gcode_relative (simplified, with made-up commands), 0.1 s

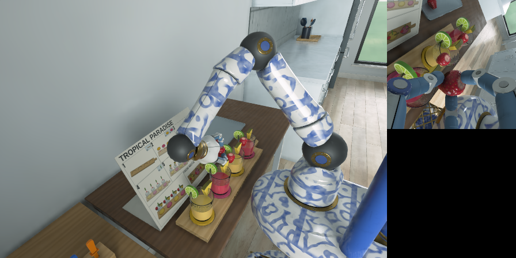R 367 58 216, -1 -83 -56, -86 -28 42, 27, tips 0 -20 146, 20 11 146, -20 11 146. Base. Camera 77 619 691, 49 -70 -52, -83 -56 -4

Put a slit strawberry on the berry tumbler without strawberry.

G91 G1 X0.0 Y0.0 Z0.0 A0.0 B0.0 C0.0 S12.4
M100 (base) -1.3 8.5 0.0
